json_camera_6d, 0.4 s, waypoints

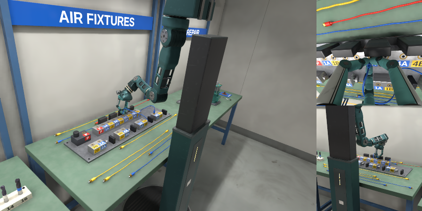R -250 46 1390, -19 95 26, 93 9 35, 6, tips 0 -9 150, 9 5 150, -12 7 152. Base. Camera 730, 12 -90 -41
{"arm": {"position": [-0.250, 0.046, 1.390], "rotation": [-0.305, -0.308, 0.901, 0.933, 0.094, 0.348], "gripper": 0.006, "thumb": [0.000, -0.009, 0.150], "index": [0.009, 0.005, 0.150], "middle": [-0.012, 0.007, 0.152]}, "base": [0.000, 0.000, 0.000]}

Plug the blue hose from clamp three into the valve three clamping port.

{"arm": {"position": [-0.251, 0.052, 1.393], "rotation": [-0.307, -0.304, 0.902, 0.933, 0.093, 0.348], "gripper": 0.033, "thumb": [0.000, 0.018, 0.130], "index": [-0.024, -0.014, 0.118], "middle": [0.025, -0.014, 0.118]}, "base": [0.000, 0.000, 0.000]}
